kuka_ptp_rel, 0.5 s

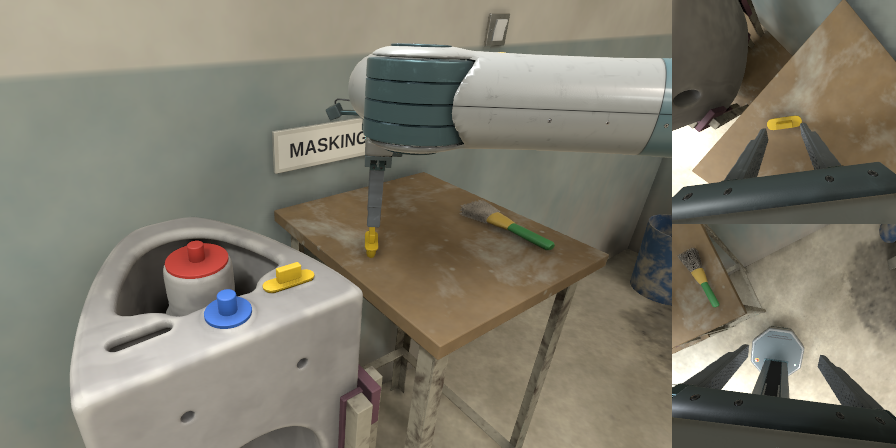R joints 115 19 -78 126 -60 91 -70, 362 -17 322, 0 0 -100, 0 -100 0, 128. L joints 57 92 -63 99 90 -84 91, 427 659 85, -1 0 -100, 99 -11 -1, 60. Torso joints 721. Base. Camera -358 769 476, 88 -4 -47, -3 -100 2

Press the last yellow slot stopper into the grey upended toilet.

R: PTP_REL {A1 -0.02, A2 -0.04, A3 -0.02, A4 -0.09, A5 -0.01, A6 0.03, A7 -0.05}
L: PTP_REL {A1 -1.48, A2 -0.49, A3 -1.38, A4 -0.67, A5 -0.57, A6 2.76, A7 0.06}
